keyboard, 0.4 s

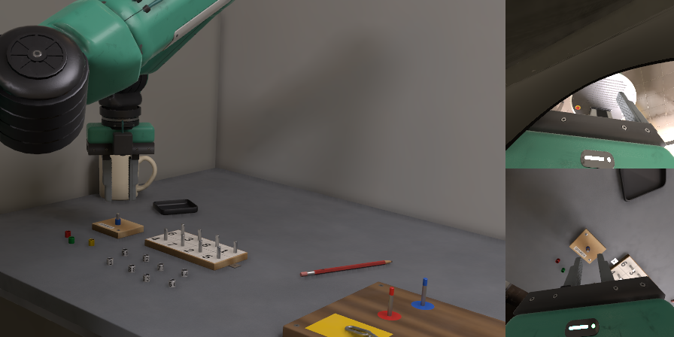R -211 394 1409, 1 100 0, 97 -1 25, 30. L -716 587 1069, 0 100 0, 96 0 26, 110. Camera 1325, 1 23 97, 100 -5 0

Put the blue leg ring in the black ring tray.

R> a4 f18 w3
